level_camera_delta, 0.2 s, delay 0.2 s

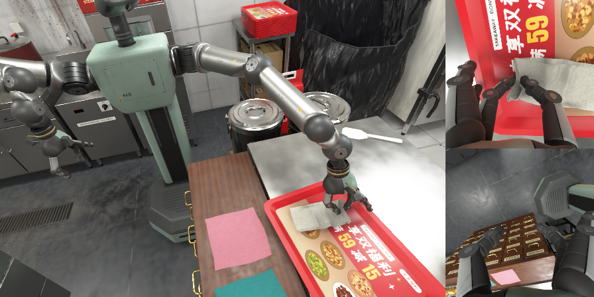R -585 549 568, 0 100 0, 7 0 100, 56, tips 0 -37 145, 23 101 131, 0 36 147, -23 101 130. L 302 698 430, 17 96 -24, -98 14 -13, 0, tips 0 9 146, 23 -79 145, 0 -7 149, -23 -77 145. Camera 729, -7 67 73, 99 11 0

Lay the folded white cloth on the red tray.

R500500500500500500501t500500500i500502499m500500499r500502499 L501500501500500500539t500521499i500478486m500479498r500477486
